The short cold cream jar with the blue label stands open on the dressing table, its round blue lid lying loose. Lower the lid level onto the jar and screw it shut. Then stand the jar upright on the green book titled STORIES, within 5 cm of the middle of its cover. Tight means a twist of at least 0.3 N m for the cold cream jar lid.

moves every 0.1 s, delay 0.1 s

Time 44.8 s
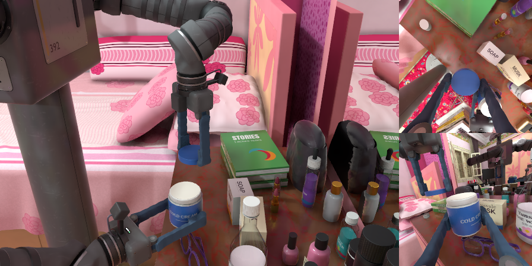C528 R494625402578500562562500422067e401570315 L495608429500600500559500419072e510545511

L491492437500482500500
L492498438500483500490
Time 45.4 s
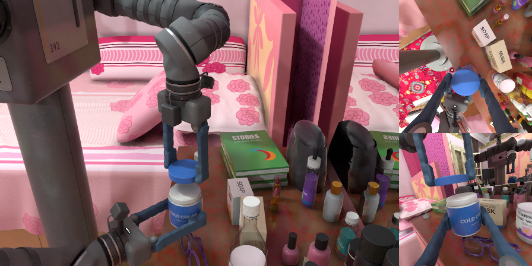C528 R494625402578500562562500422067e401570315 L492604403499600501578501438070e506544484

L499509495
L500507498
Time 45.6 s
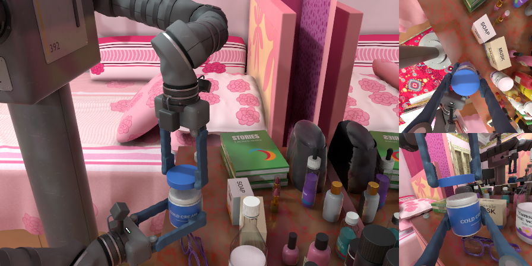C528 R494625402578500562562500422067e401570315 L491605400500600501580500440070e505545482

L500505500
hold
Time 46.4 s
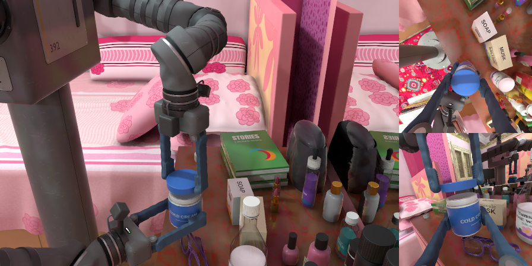C528 R494625402578500562562500422067e401570315 L491607399500600500580500441070e504546481

L501513500e500502502
L501514500e500501502
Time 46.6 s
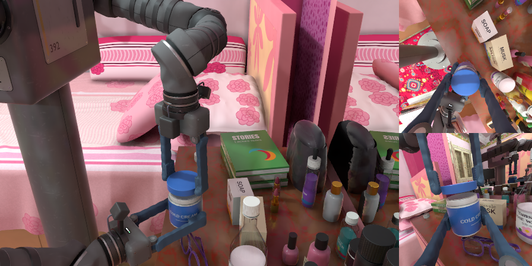C528 R494625402578500562562500422067e401570315 L491608399500600500580500441070e504547481

L501514500e500503502
L501513500
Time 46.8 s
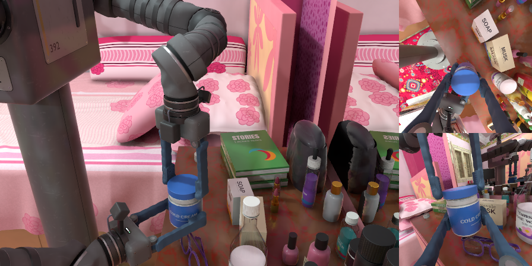C528 R494625402578500562562500422067e401570315 L491610399500600500580500440070e504547482

L500510500
hold
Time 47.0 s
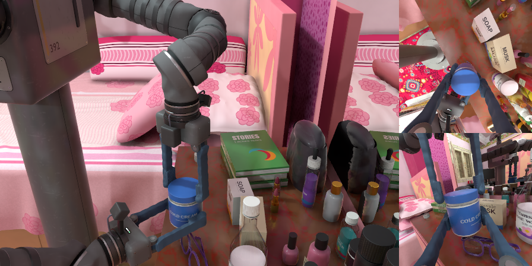C528 R494625402578500562562500422067e401570315 L491612399500600500580500441070e504547482

hold
hold
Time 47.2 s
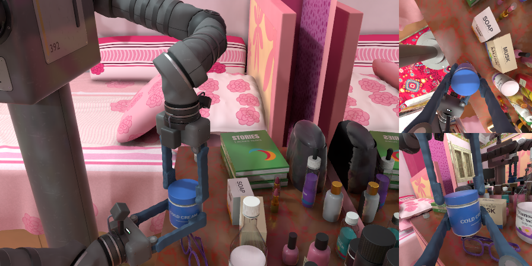C528 R494626402578500562562500422067e401570315 L491613399500600500580500441070e504548482

L500502501500511500500
L500502500500525500500
L500502500500542500500
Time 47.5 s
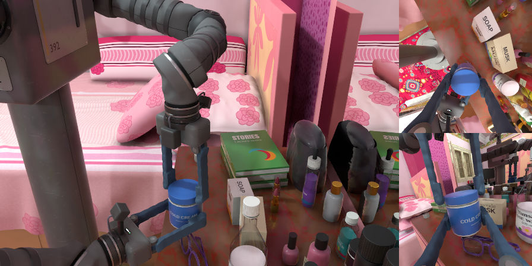C528 R494626402578500562562500422067e401570315 L491613399500600500578500437070e504547482

L500501500500555500500
L500502500500565500500
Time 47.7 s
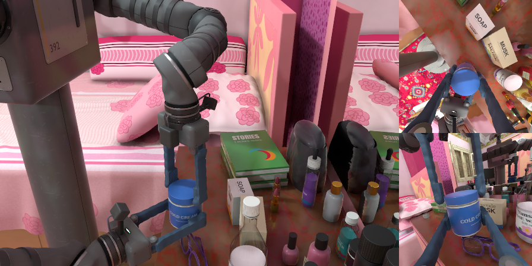C528 R494626402578500562562500422067e401570315 L491613399500600500567500426070e504546482

L500501501500571500500
L500502500500575500500
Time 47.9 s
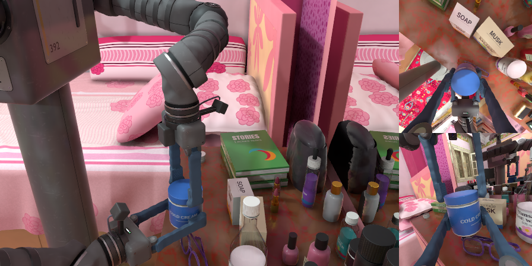C528 R494626402578500562562500422067e401570315 L491613399500600500540500408070e505543481

L500502501500577500500
L500502500500577500500
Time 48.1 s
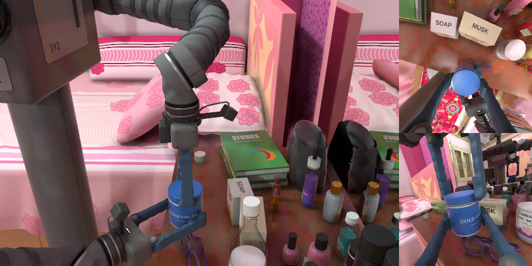C528 R494625402578500562562500422067e401570316 L492613399500600500503500400070e506539481

L500501501500577500500e501481496
L500501500500577499500e500482496
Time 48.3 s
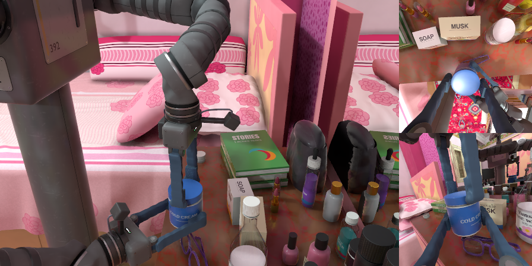C528 R495625402578500562562500422067e401570316 L492613399500600500453500412070e506533480

L500501501500578499500e500482496
L500501500500578499500e499482495
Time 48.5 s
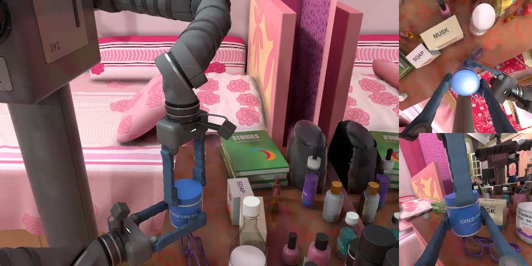C528 R495625402578500562562500422067e401570316 L492613399500600500429500430070e506532480

L500501501500578500500
L500501501501577500500
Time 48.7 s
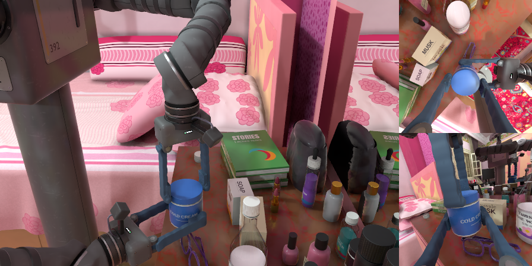C528 R495625402578500562562500422067e401570316 L492613399500600499407500464070e506529480

L500501501501577500500
L500501500500577499500
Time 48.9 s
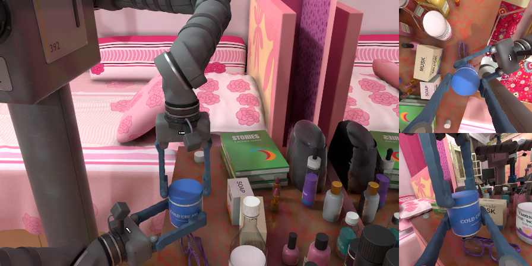C528 R495625402578500562562500422067e401570315 L491613399500600499400500505070e506527479

L500501500500577500500
L500501501500576500500
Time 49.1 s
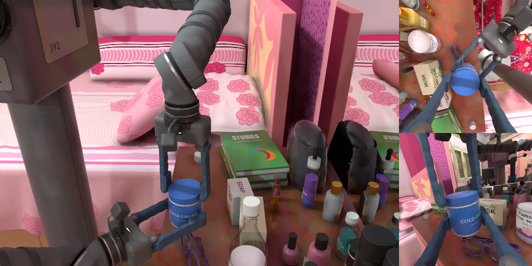C528 R495625402578500562562500422067e401570315 L491613399500600500410500544070e506524478

L500501500500576500500
L500501500500576499500
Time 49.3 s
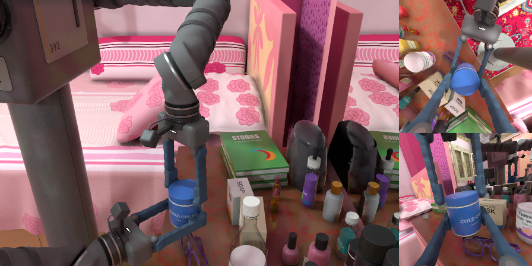C528 R495625402578500562562500422067e401570315 L491613399500600499435500576070e506521477

L500500500501575499500e497490495
L500500500501568499500
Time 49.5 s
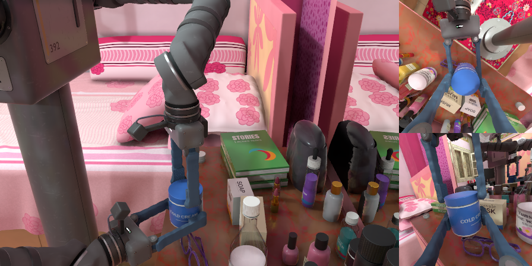C528 R495625402578500562562500422067e401570315 L491613399500600499470501596070e505519477

L501500500501558500500
L501501500500546500500
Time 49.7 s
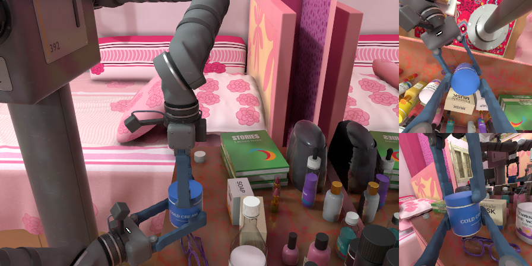C528 R495625402578500562562500422067e401570315 L491613399500600500509500600070e505518476

L501500501500536500500
L500500501500527500500
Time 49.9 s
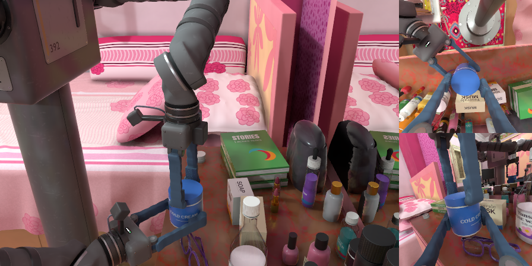C528 R495625402579500562562500421067e401570316 L491613399500600500535501594070e505517476

L500500501501520500500
R499500500 L500500500501513500500
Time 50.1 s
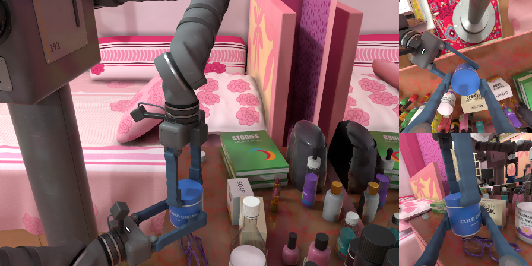C528 R495625402579500561561500421067e401570316 L491613399500600499549501587070e505516476

hold
hold
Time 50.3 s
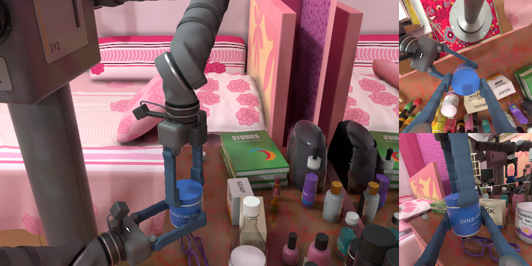C528 R495625402579500561561500421067e401570316 L491613399500600500556501583070e504516476

L500500500500503499500
hold
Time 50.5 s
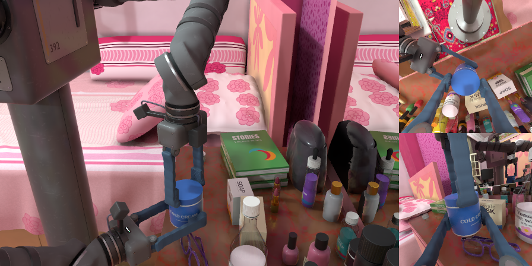C528 R495625402579500561561500421067e401570316 L491613399499600500558501582070e504516475

hold
R499500500500498500540
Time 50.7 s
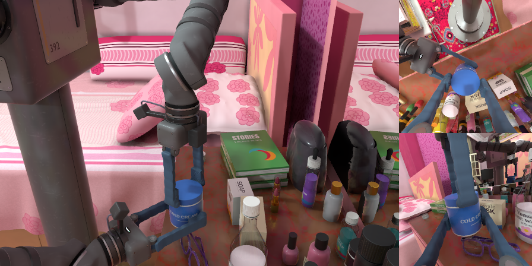C528 R495625402579500561561500421067e401570316 L491613399500600500558500582070e504516475

R499500500500498500540
R499500500500498500540
R499500501500498500540
